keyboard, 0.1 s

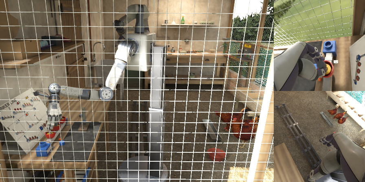R -140 221 2012, -34 92 19, 82 18 55, 96, tips 15 -12 123, 21 106 124, 4 106 125, -13 107 122, -28 104 102. L -519 601 1172, -21 97 -11, -46 0 89, 20, tips 15 -28 125, 24 -62 126, 6 -64 125, -10 -43 56, -22 -41 51. Base. Camera 1571, 0 31 95, 100 -1 0

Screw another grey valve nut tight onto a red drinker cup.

L> f4 w1 x14
